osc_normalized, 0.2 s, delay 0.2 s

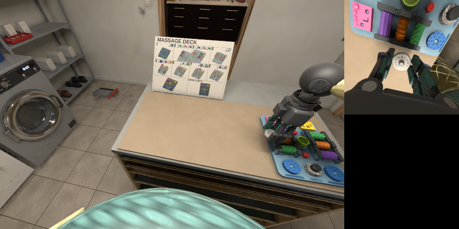R 557 -226 102, 0 1 -100, -99 -16 0, 44. Camera 125 26 540, 65 23 -73, 34 -94 0

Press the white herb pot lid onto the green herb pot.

[0.083, -0.260, -0.006, -0.005, -0.003, 0.001, 0.38]
